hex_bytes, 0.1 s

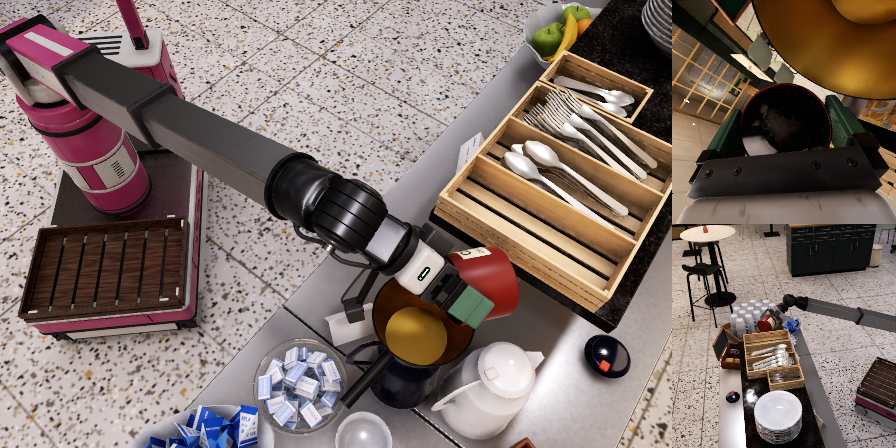R 156 591 264, 78 57 -28, -20 64 75, 91. Camera 950, 0 85 53, 100 0 0

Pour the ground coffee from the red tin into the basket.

8167FA7E4868752864224
